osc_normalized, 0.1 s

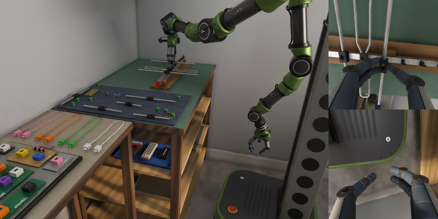R 102 -222 415, 12 0 -99, 99 0 12, 30, tips 0 -24 146, 12 23 147, -12 23 147. L 651 -209 896, -1 1 -100, 15 -99 -1, 13, tips 0 15 145, 12 -15 146, -12 -15 146. Base. Camera 58 1133 1260, 39 -82 -42, -90 -43 0

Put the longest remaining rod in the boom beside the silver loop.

[0.000, 0.000, 0.000, 0.000, 0.000, 0.000, 0.52, 0.000, 0.000, 0.000, 0.000, 0.000, 0.000, 0.000, 0.000, 0.000, -0.003, 0.003, -0.025, 0.000, 0.000, 0.000, 1.00, 0.000, 0.000, 0.000, 0.000, 0.000, 0.000, 0.000, 0.000, 0.000, 0.000, 0.000, 0.000]
